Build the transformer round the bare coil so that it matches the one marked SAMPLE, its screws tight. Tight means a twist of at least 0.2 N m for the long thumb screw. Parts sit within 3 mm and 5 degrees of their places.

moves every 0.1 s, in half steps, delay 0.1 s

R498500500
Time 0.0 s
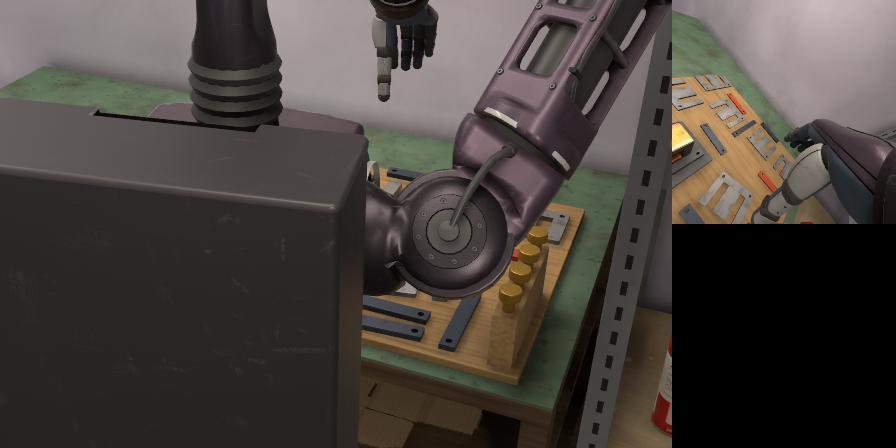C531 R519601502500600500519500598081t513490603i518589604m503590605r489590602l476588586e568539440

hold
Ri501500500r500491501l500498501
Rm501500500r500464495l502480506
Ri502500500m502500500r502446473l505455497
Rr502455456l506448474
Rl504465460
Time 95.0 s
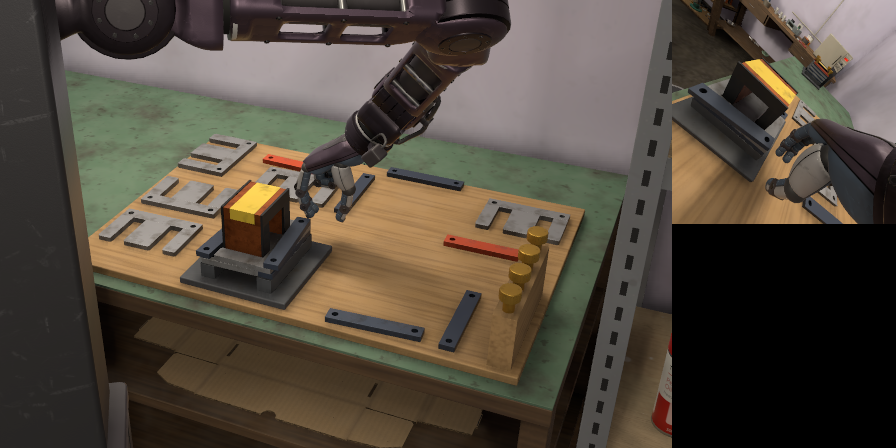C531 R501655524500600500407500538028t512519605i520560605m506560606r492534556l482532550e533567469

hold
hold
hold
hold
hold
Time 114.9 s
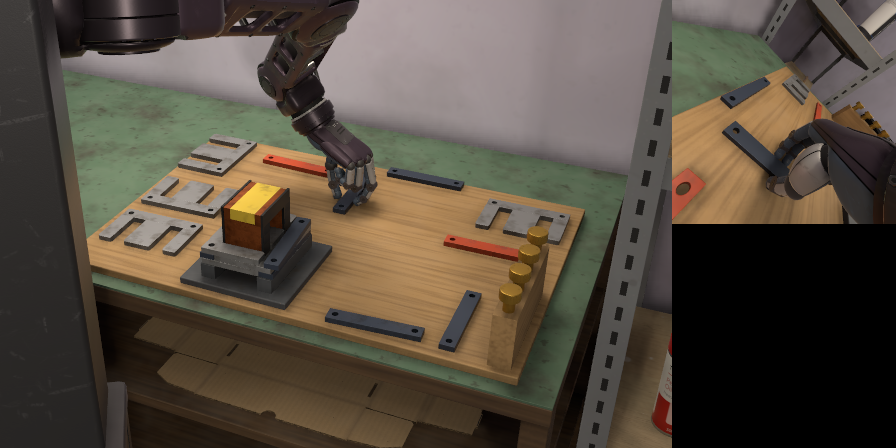C531 R508669555499600498593500463021t513521605i520554605m505555605r492534556l483533550e496581513

Ri499500500
Rt500508499
Rt500506498i499498499
Rt500508498i500496499m500499500r500500498l500500499
Rl500500498
Rr500500497
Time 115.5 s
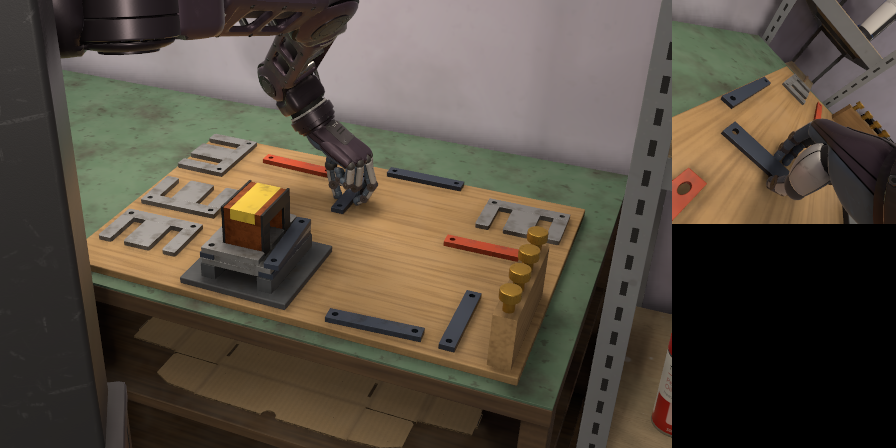C531 R508669555499600498593500463019t512522605i520552605m505554605r492534554l483533548e496581513

Ri500498500l500500498
hold
Rt501508499r500501499
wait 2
R502510496t501513497i499495499m500497499
R502518496t502521493i498492497m500494497r500500498l500501499
Rt503526490i498489495m500491496l500500498
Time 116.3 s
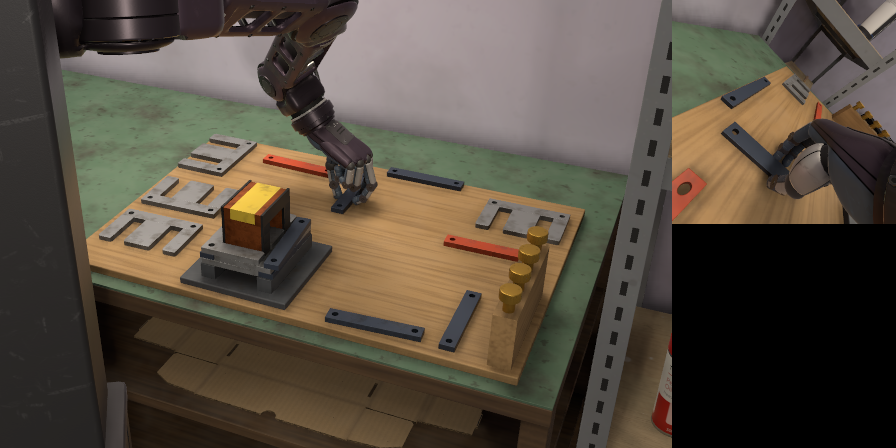C531 R508669555499600498593500463017t512523605i520552606m505552604r492534552l482533547e496582514

R502518494r500500498
R504518494t503525491i498488496r500500498l500500498
Rr500500498
R506516494r500500498l500501498
R504510494
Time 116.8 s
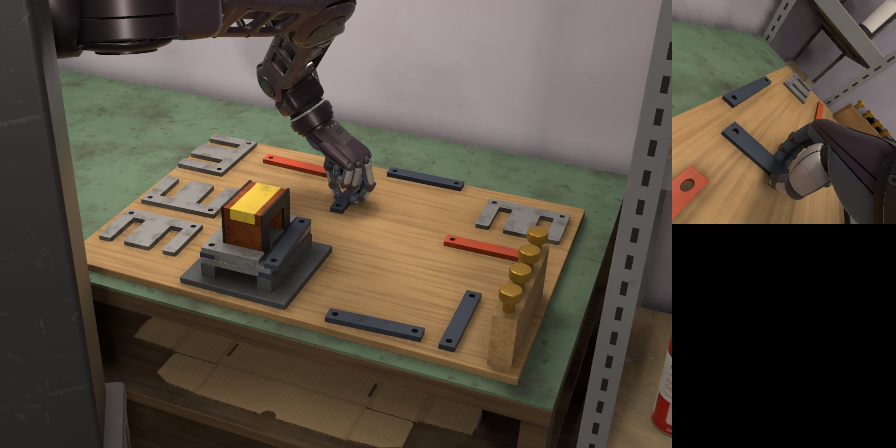C531 R508669555499600499593501463015t512524604i519551605m505551603r492534549l482534545e496582513

R504502494
R504496494r499501499l500501499
R504490494
R500484496
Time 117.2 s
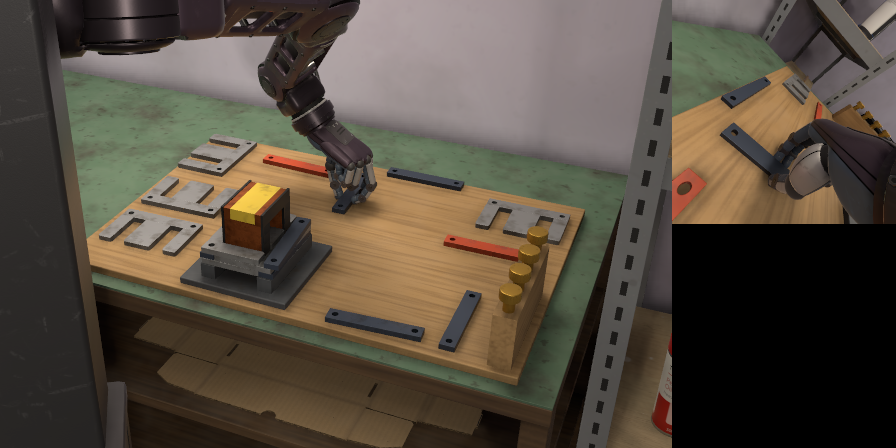C531 R509669555499600498593500463014t512525604i519551605m505552604r492534548l482534543e497581513

R496480498500498500500
R494474496502490504500m499492497r500501499
R492470494506478508500e535460488
R488468493507464514500e550456473
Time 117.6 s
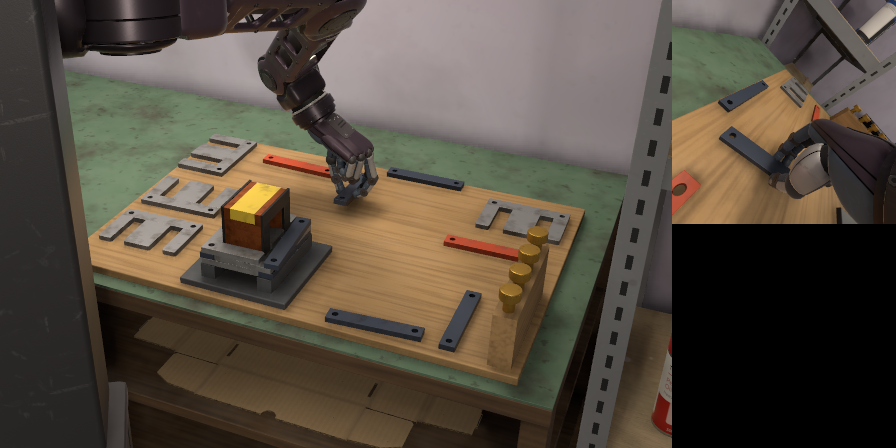C531 R508664554498600498595502468014t512525604i519552606m505553604r491535547l482535543e502576512

R484472491507450520500e556460463
R482478491505440524500e557472457
R480486491501434526500e553488453
R478492493497430526500e545496454
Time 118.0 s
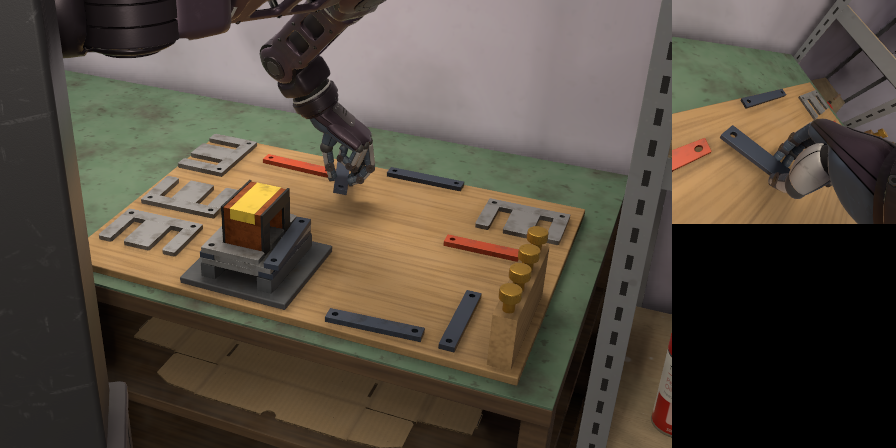C531 R505660553483599498598517506014t512525604i519552606m505553604r491536547l482535543e513570503

R476494493495428524500
R474494493493426520500
R474492495491428516500
R474490495491426512500
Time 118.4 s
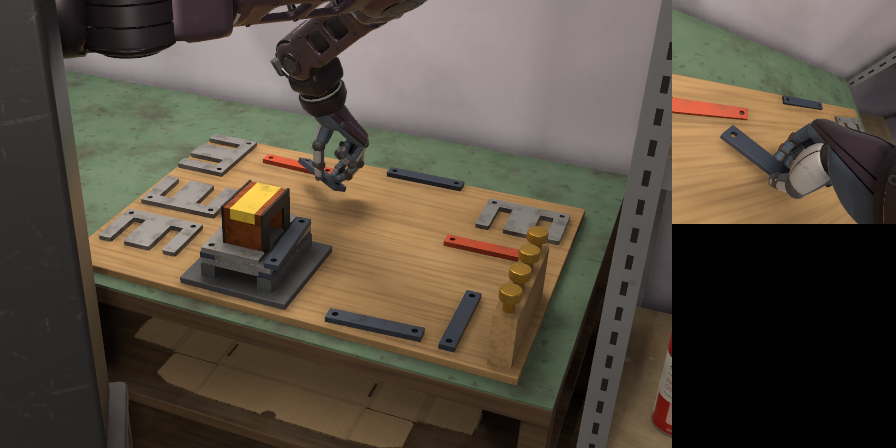C531 R500658551473594481578533553014t512526604i519552606m505553604r491536547l482535543e518569497

R472490494492424508500
R470490492496424506500t503522492i499486495m500491496
R470488492498426502500
R471486490502424500500
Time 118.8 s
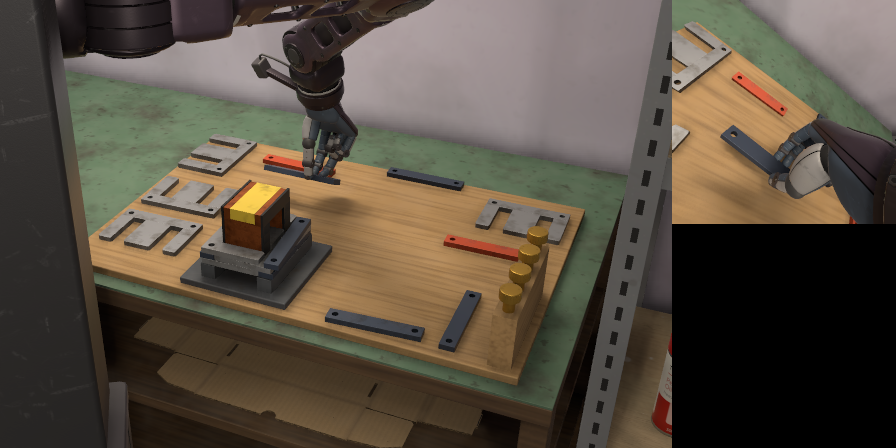C531 R494657550484592464537539584014t512525604i520552606m505553604r491536547l482535543e519568496

R471486490506424500500
R471486488510424501500
R471484488514426501500
R471482486518426505500
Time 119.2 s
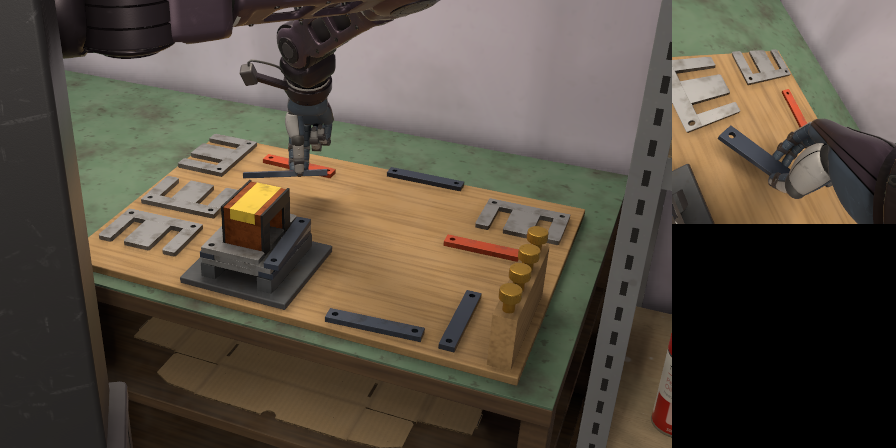C531 R490654548502593464493536593014t512525605i521552606m505553604r491536547l482535543e521568494

R473480486518430507500
R481484489516442507500
R484488491512456509500
R486492491510462509500
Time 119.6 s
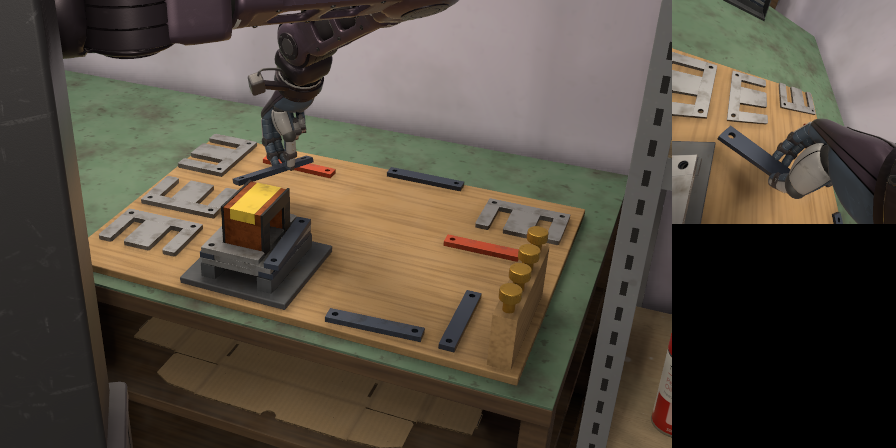C531 R485651546513598482444522580014t512525605i521552606m505553604r491536547l482535543e524567489

R486492493510466509500
R488494493510466509500
R488498491509468511500t504523492
R489500489507468510500
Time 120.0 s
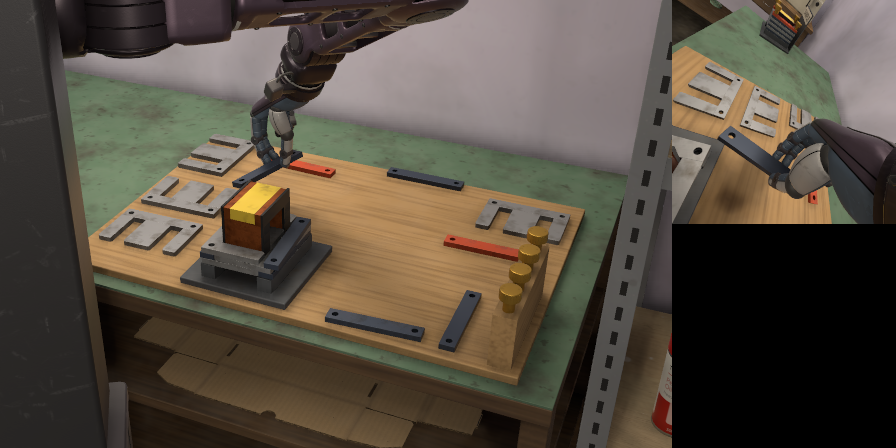C531 R482650545510599492425513564014t512525605i521552606m505553604r491536547l482535543e525568487

R489500489507468510500
R489502487505466510500
R487504485505468510500
R489504485506478508500t505523491i496486494
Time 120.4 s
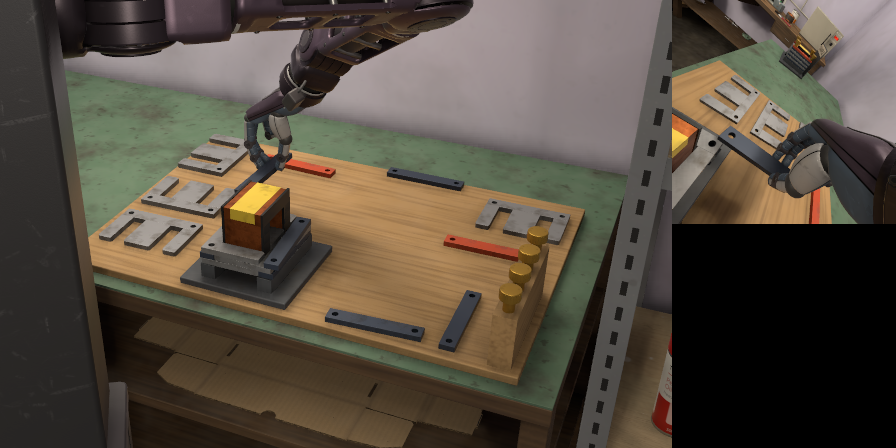C531 R480650543503600498411503545014t512525605i521552606m505552604r491536547l482535543e526570486

R493504488502488504500
R496500492500496502500
hold
hold
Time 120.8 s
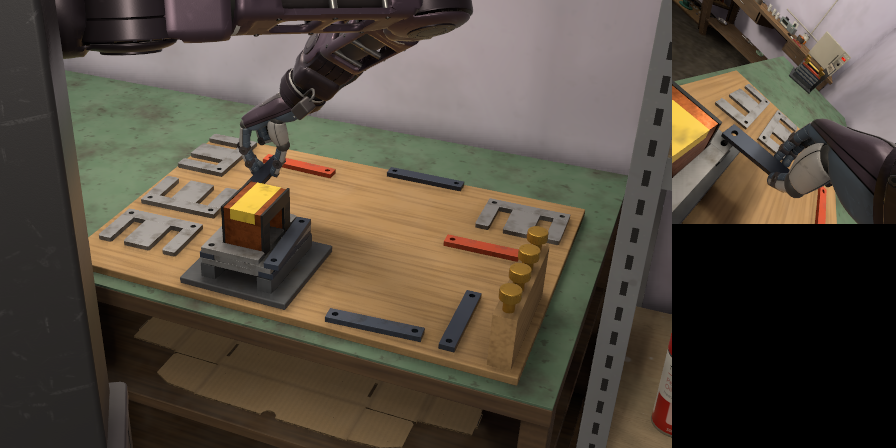C531 R479651542500600500407500538014t514525605i519552606m505552604r491536547l482535543e526571486

hold
Rt502523491m500493497
hold
hold
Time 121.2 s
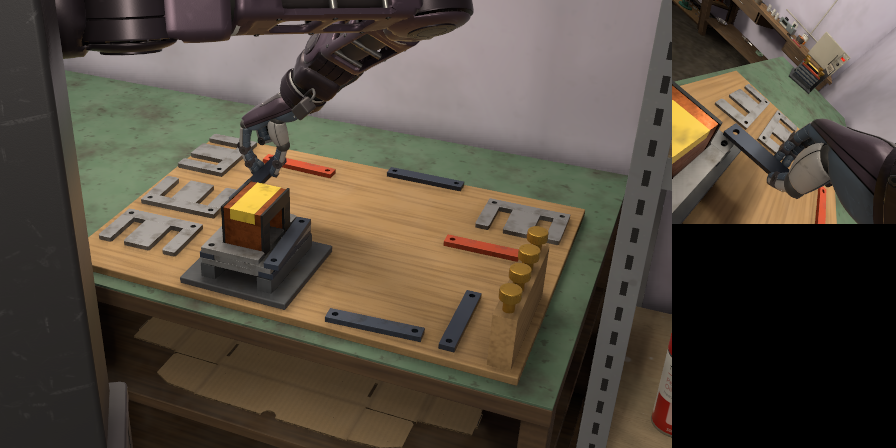C531 R479651542500600500408500538014t514525605i519552606m505552604r491536547l482535543e526571486

R491508481492492506500
R486514463485486509500t501523492
R481510451490490507500e504498492
R477502447
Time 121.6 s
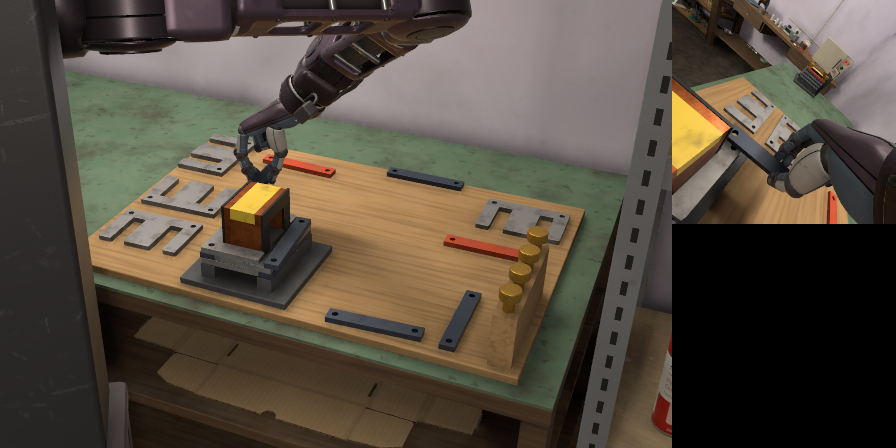C531 R477653537496600494405498532014t513525605i519552605m506552604r491536547l482535543e526571485

R479498451
R484500459
R493502474
R499506486t503523491i499487495
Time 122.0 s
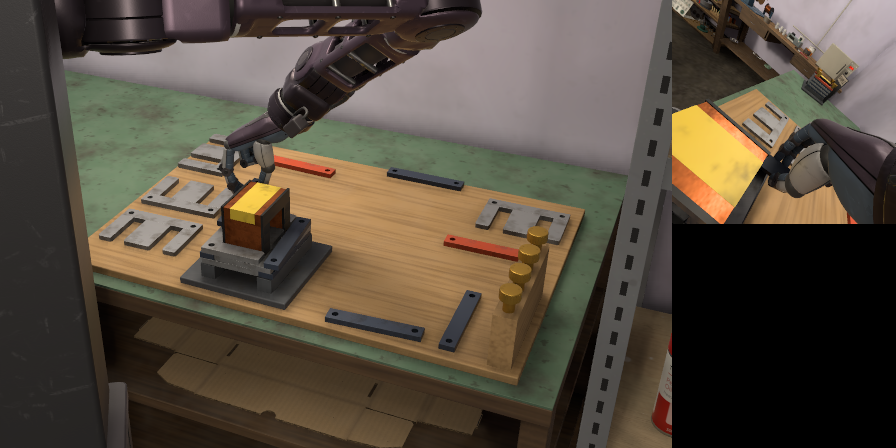C531 R474654527495600493405498532014t512525605i519552605m506552604r491536547l482535543e528570481

R500508494
R498510498500498500500
hold
hold
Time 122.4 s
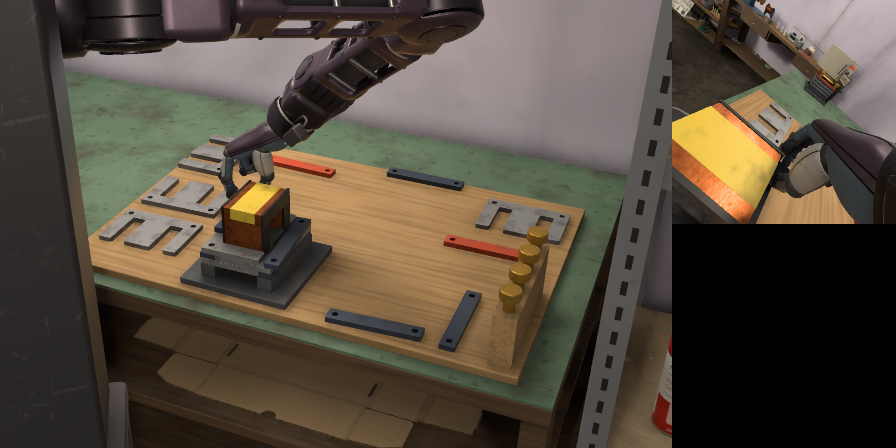C531 R474655526495600493405497532014t513525605i519552605m506552604r491536547l482535543e528571482

Rt502517494i499490496m499494498
R498500500t500506499i500496499m500498500
Rt500499500i500501500m500501500
R500500502500502498500t500497500i499503500m500503500
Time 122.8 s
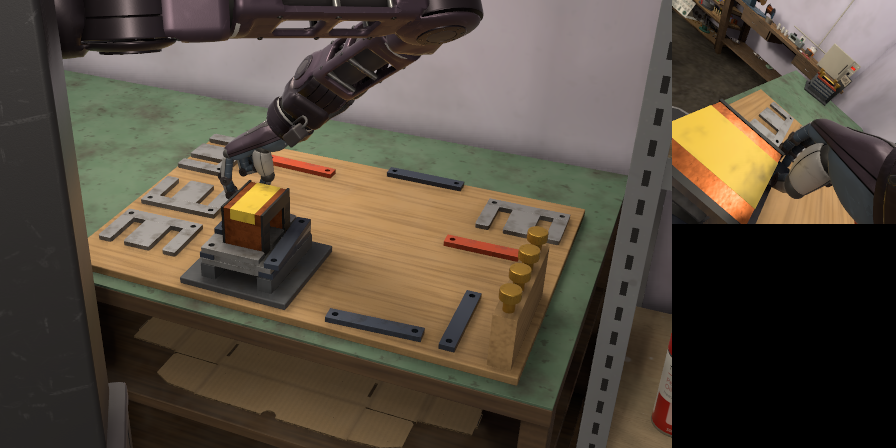C531 R474655526495600493405498531016t513524605i520553605m506553604r491536547l482535543e528571482

R507500518506508494500t500495500i499505500m500505500
R516500539513512491500t500493500i500507500m500508501r500500503l500499503
R521500553510508493500i500505500m500506501r500499503
R521498555t500498500i501502500m500502501r500498506l501498505
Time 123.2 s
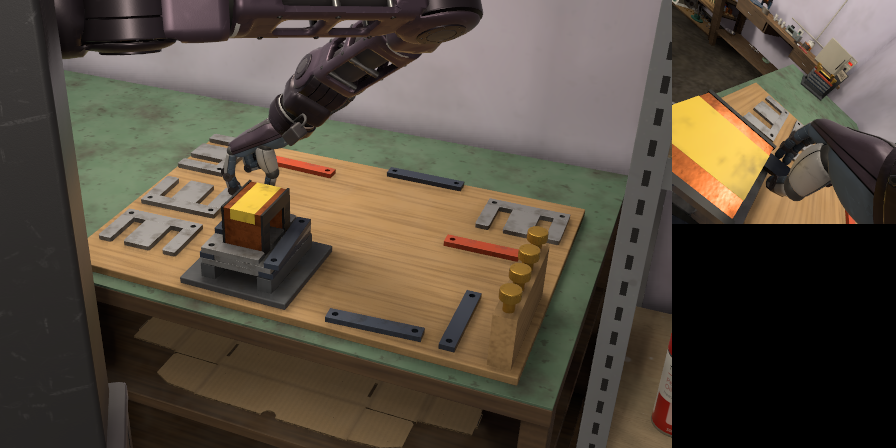C531 R477655532499600499407500537027t513519605i519559606m506559605r491536548l482534544e527571483

R518498543r500499503l500500503
R516500527t500501500l500500503
R526504505t500501500r500500502l500500501
R531508490l500500501
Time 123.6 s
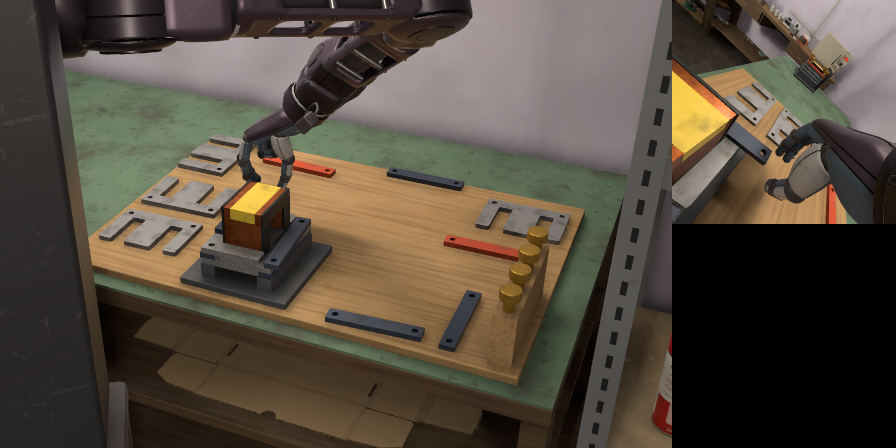C531 R480655540500600499407500537029t513518605i520560606m506560605r492534552l482534548e525572486

R519506481
R499502480r500500502l500500501
R486498473
R482498463l501500501
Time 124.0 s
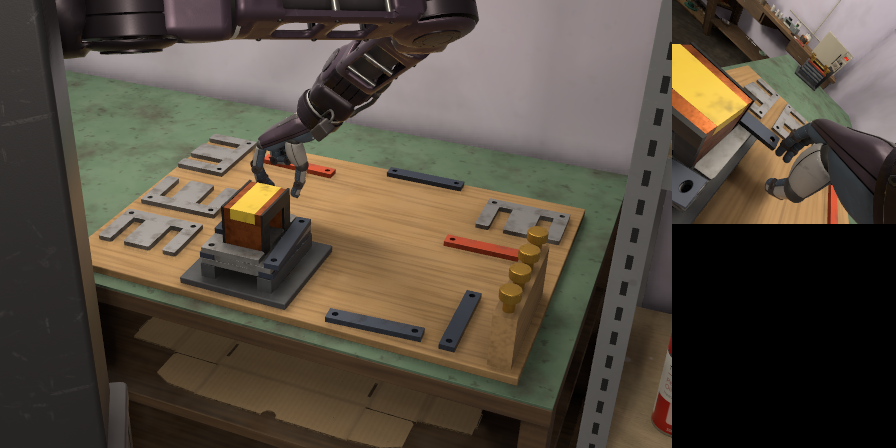C531 R484657536500600500407500537028t513519605i520559606m506560605r492534554l481534549e527572482

R482498461
R484500465
R489500475l500499500
R493500484
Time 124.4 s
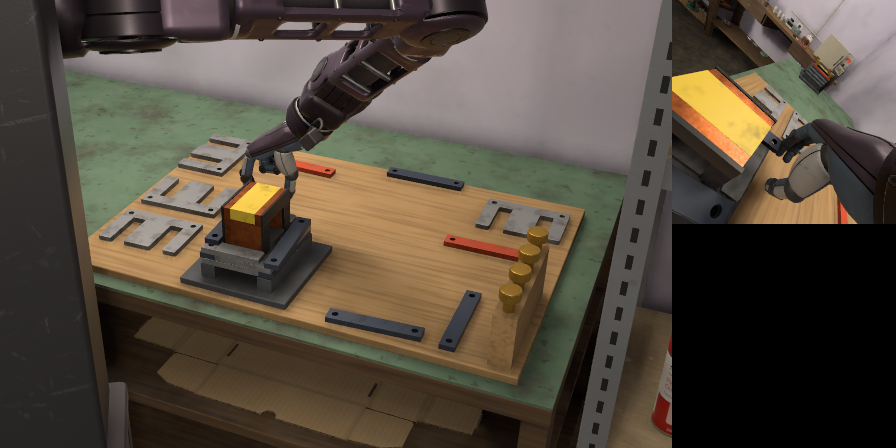C531 R481657529500600500407500537028t513519605i520559606m506560605r492534555l482534550e529571479

hold
R498498500
R501494510
R505486518
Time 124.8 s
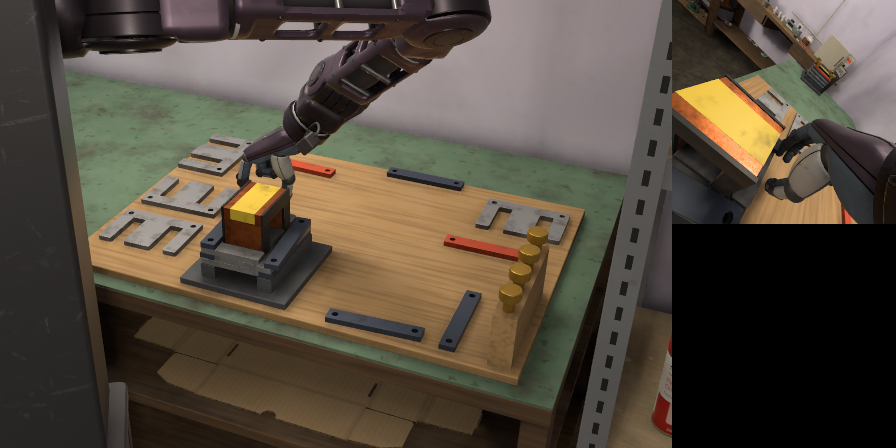C531 R481657528500600500407500537028t513519605i520559606m506560605r492534555l482533550e529570479

R505470522
R505458522
R503470512
R500488504
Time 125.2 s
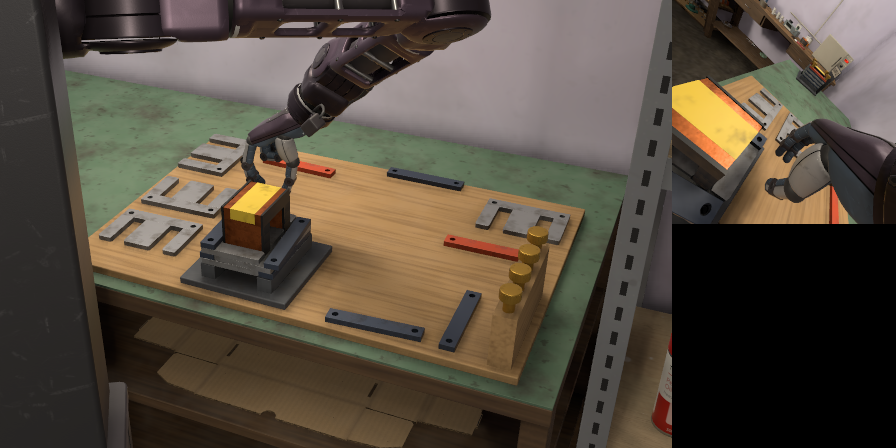C531 R482651532500600500407500537028t513519605i520559606m506560605r492534555l482533550e529569478

R498498500
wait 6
R496500500
hold
hold
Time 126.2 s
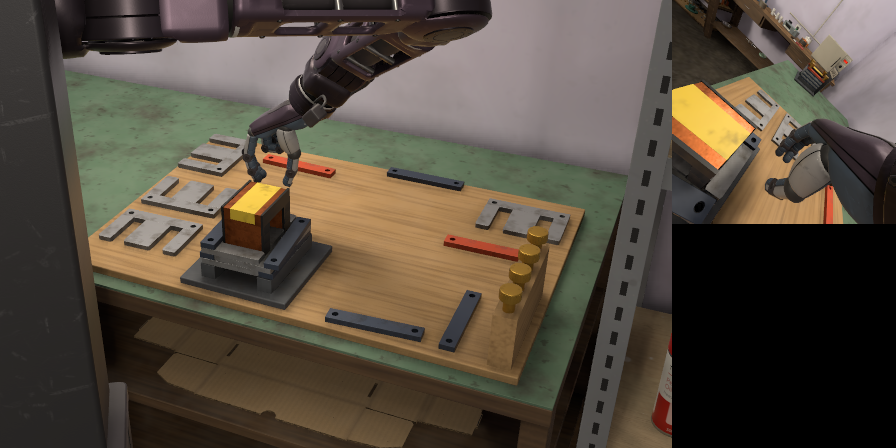C531 R482650533500600500407500537028t513519605i520559606m506560605r492534555l482533550e529569478

hold
R494500508498508496500t500491500i500509500m500509500
R489502517496514492500e493496520
R485502523495516488500
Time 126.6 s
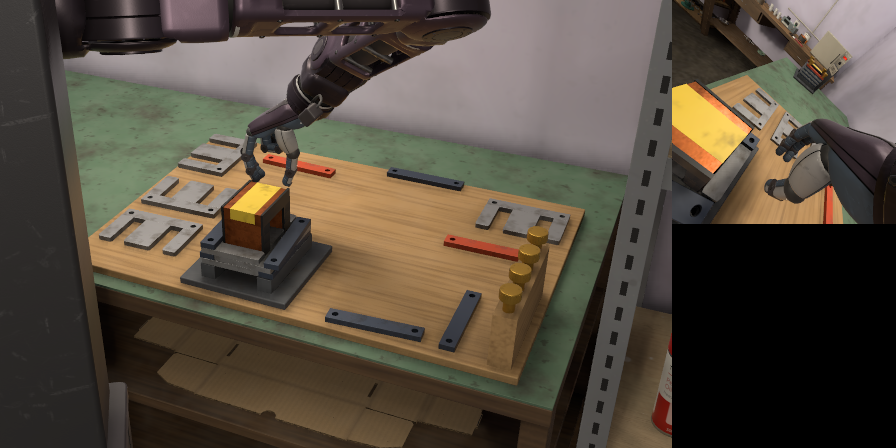C531 R481650535503600498409503541040t513513605i520566606m506566605r492534555l482533550e529569480

R485502525495518486500
R485504525493520486500
R484504527493522486500
R482504531491524485500
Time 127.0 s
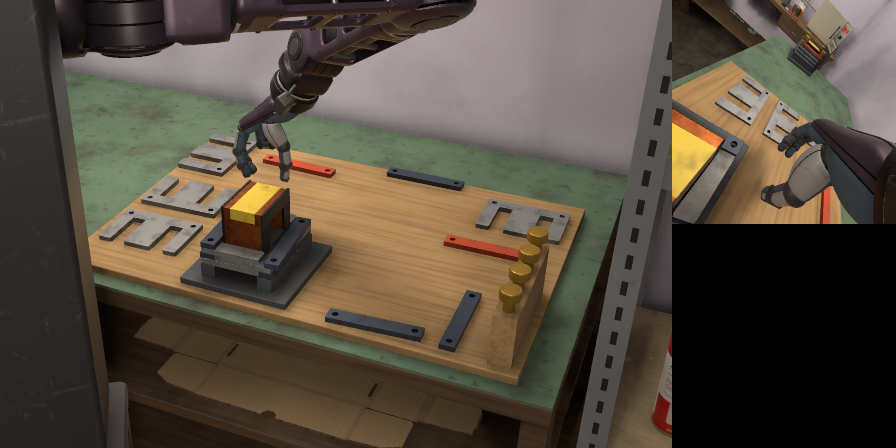C531 R479651540512599492417515553046t513510605i520568606m506569605r492534555l482533550e525569487

R480506535491528485500
R480504539489530485500
R480506543489534485500
R473508559485544487500e442500569
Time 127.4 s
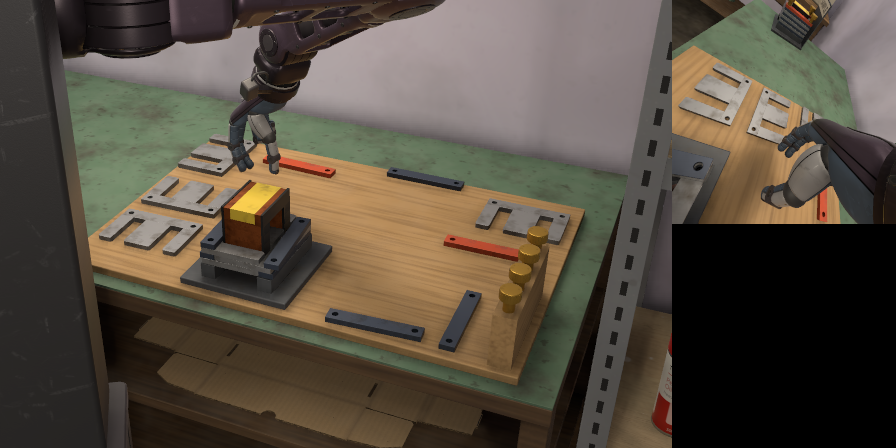C531 R475653548519596480433528568046t513510605i520568606m506569605r492534555l482533550e518569497

R466512574485556487500
R461512584490564491500
R461514582498568498500
R463512580510568503500
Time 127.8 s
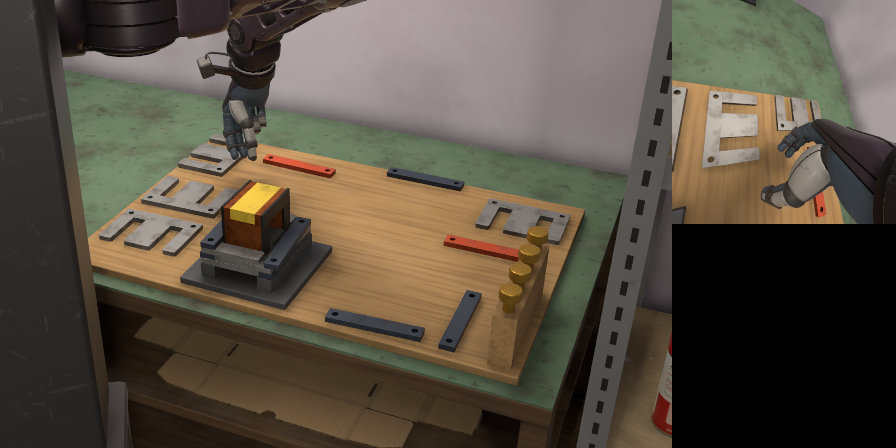C531 R468655565511593465470537588046t513510605i520568606m506569605r492534555l482533550e502571512

R466512574518562503500
R473508559522550501500e457510524
R480506541522538501500e469506518
R482504533522532499500
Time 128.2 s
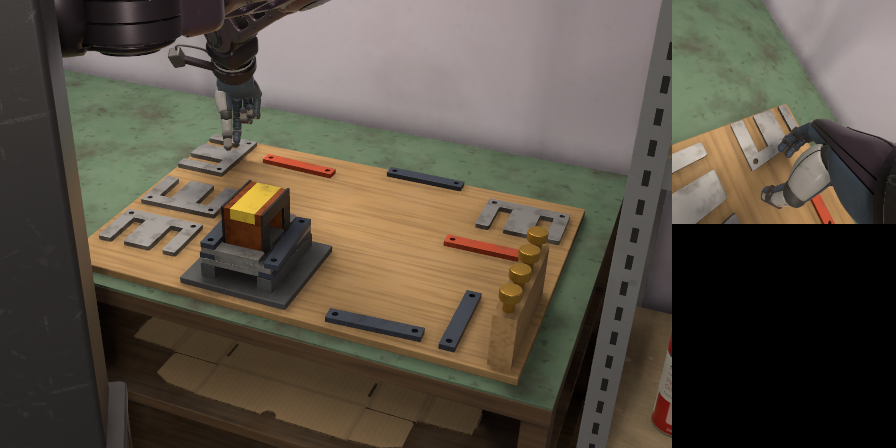C531 R462657577499596474502526596046t513510605i520568606m506569605r492534555l482533550e494574517

R482506533522530497500
R480506537524534495500
R478508539526536493500
R480506533522530493500
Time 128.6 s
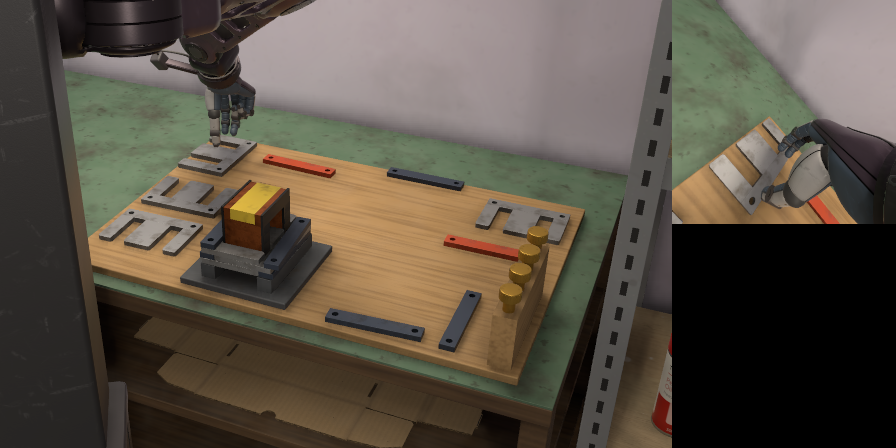C531 R458659586497599490526510596046t513510605i520568606m506569605r492534555l482533550e488576519

R487504519516520495500
R494500508510510497500
hold
hold
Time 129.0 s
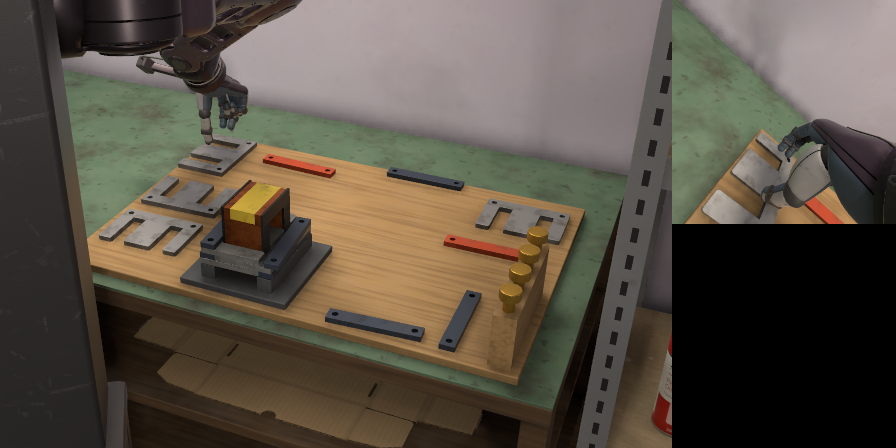C531 R456660590499600501538500593046t513510605i520568606m506569605r492534555l482533550e481580521

hold
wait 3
R500498496
hold
hold
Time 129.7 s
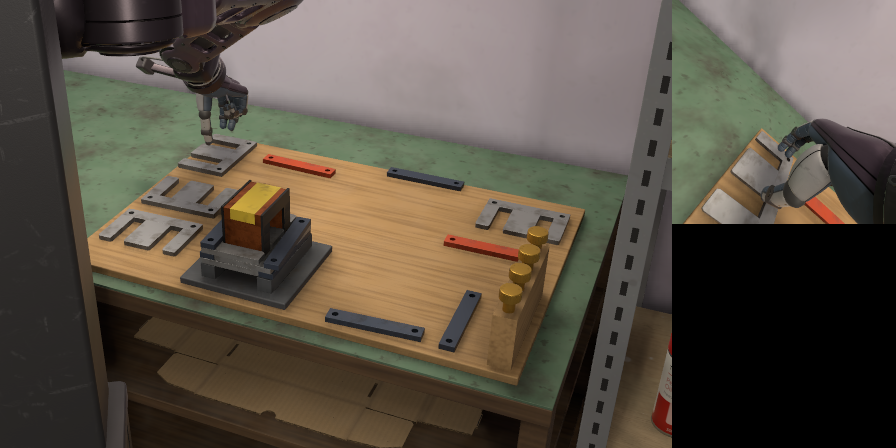C531 R456660590499600501537500593046t513510605i520568606m506569605r492534555l482533550e481580521

hold
R500510496
R500522494498500500500
R500532494
R498536496
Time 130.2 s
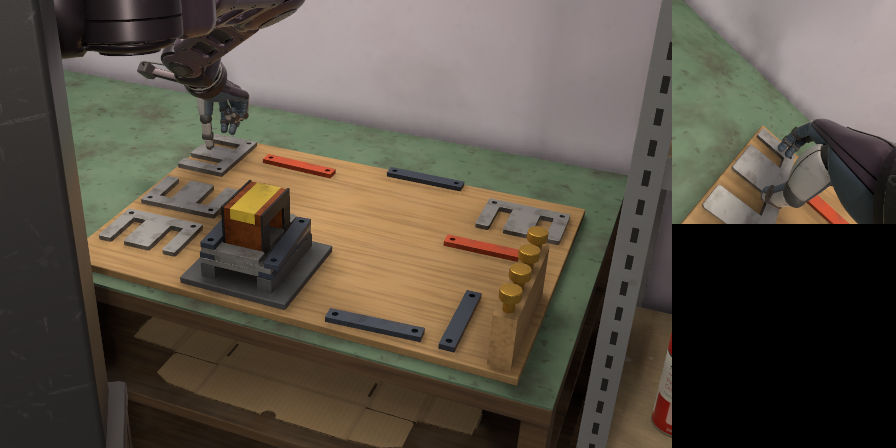C531 R456663589499600500538501593046t513510605i520568606m506569605r492534555l482533550e480583520

R498530496
R500516496
R498506498
hold
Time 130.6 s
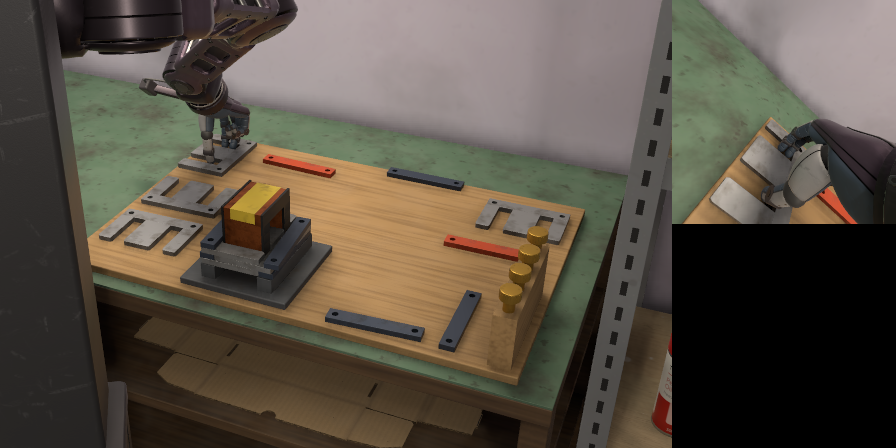C531 R456669589499600499538501593046t513510605i520568606m506569605r492534555l482533550e478586520

hold
Rt500506500i500495500m500495500
hold
hold
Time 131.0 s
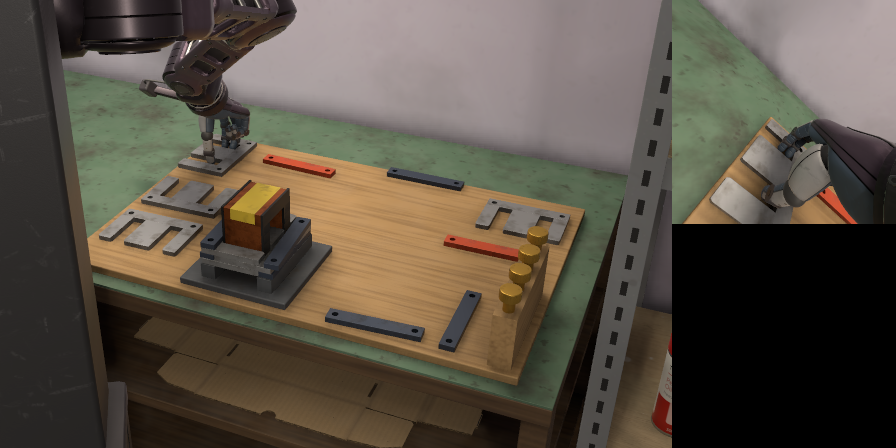C531 R456669589499600500538500593040t513513605i520566606m506566605r492534555l482533550e478586520

Rt500505500i500494500m500495500
Rt500500499m499500500
Ri500499500
Rt500502499i499499499m500499499
Rt500503500r500500499l501500499
Rr500500498
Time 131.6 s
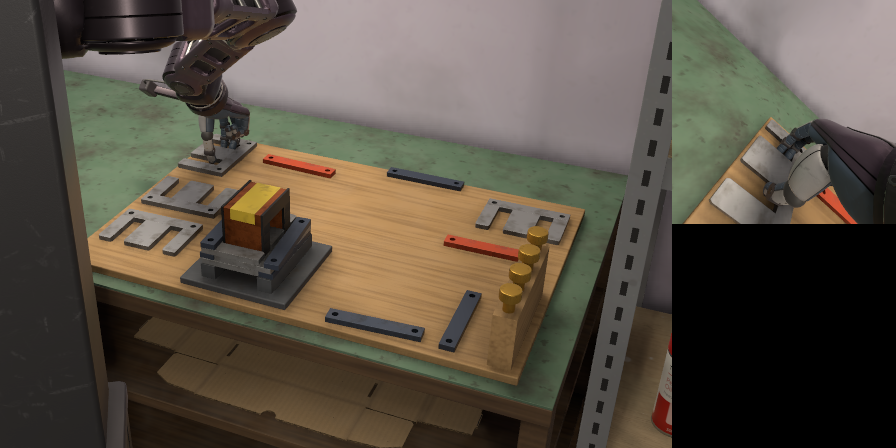C531 R456669589499600500537500593038t513515604i520565605m505565605r492534554l482533549e478586520

R500500496i500498500m500498500
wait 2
R500508498t500504500i500495500m500496500
R500516498t501518496i499489498m499490498r500500499l500501499
R498518496t503532489i498483496m499485495r500500498l500500498
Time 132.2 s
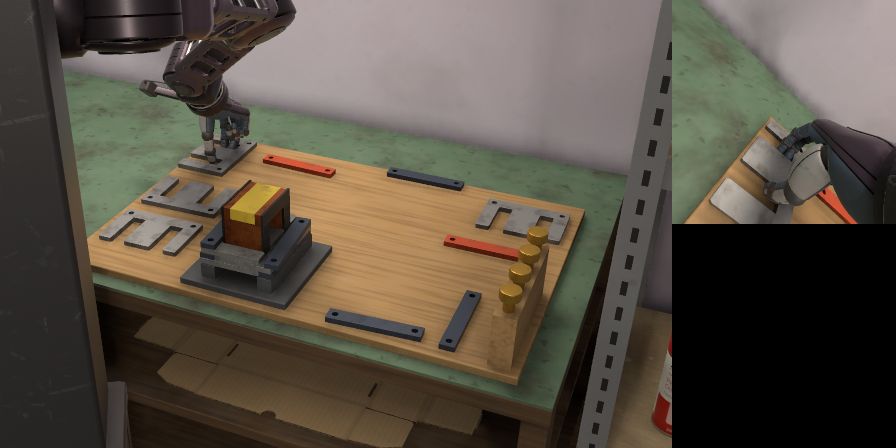C531 R456669589499600500538500593037t513514605i520564605m505564605r492534553l482533548e477586520

Rt504538486i498481495m499483494
Ri498481495m500482494r500500498l500500498
Rr500500498l501501498
R500516498t504537485i498480495m500482494r500500498
R500508498r500500498l500501498e496496502
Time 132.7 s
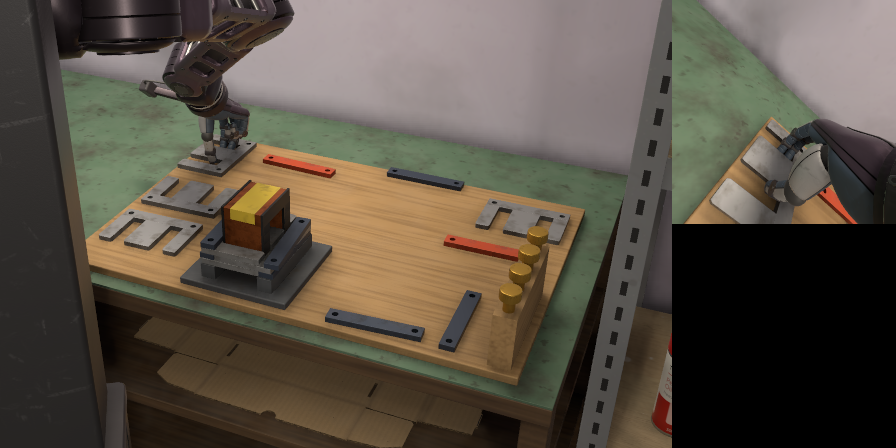C531 R456669589499600500538500593034t513516604i520563605m506563605r492534550l483534545e477587520

R500500498
R500494498r500501498l500500498
R500490498
R500484498
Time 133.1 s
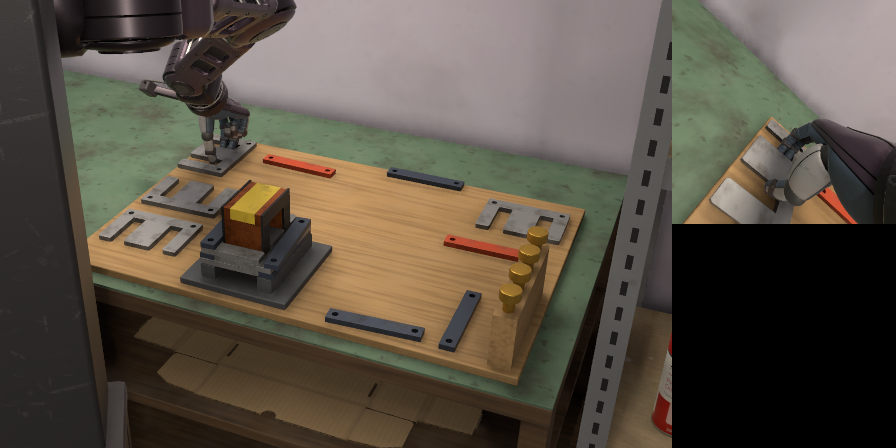C531 R457669589499600499538501593034t512517604i520563605m506563605r492535548l482534543e478585520

R498480498
R498480498r500501499l500501500
R498480498
hold
